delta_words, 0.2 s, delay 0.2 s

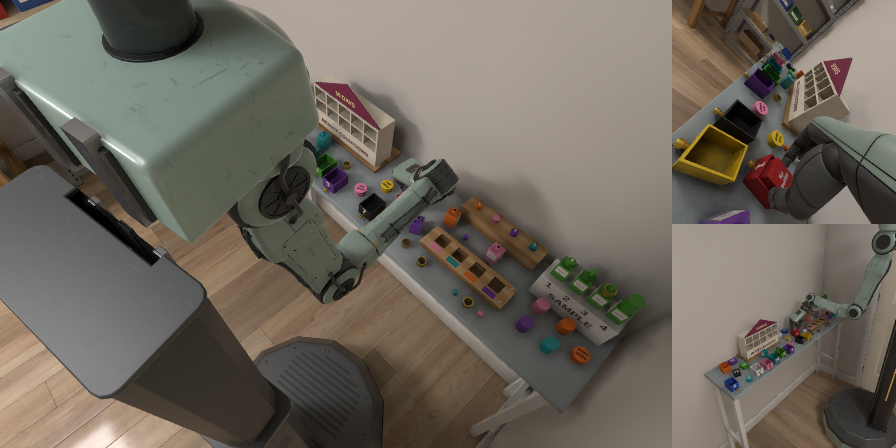R 197 951 728, 23 97 12, -48 0 88, 20, tips 19 29 148, 20 83 150, 8 54 75, -14 52 67. Base. Camera 1008, -2 83 55, 100 2 0

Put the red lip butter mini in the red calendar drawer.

R right 0 open 3t500498500i500502500m500500500r500500500
